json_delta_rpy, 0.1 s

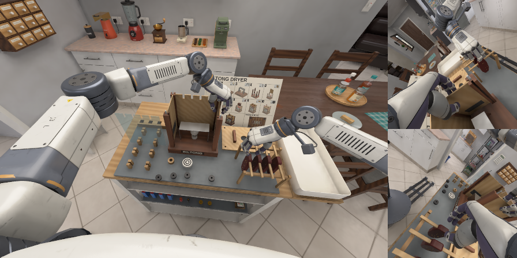R 458 -195 184, 0 0 -100, 0 100 0, 22, tips 15 28 124, 24 65 125, 6 65 125, -10 40 66, -22 39 60. L 607 -50 265, 3 -4 -100, 3 100 -4, 21, tips 15 -29 124, 24 -64 125, 7 -65 125, -9 -38 64, -21 -40 57. Base. Head 6 50. Camera 127 8 691, 64 7 -76, 11 -99 0

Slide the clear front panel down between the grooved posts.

{"left": {"position": {"x": 0.0, "y": -0.1, "z": 10.0}}}
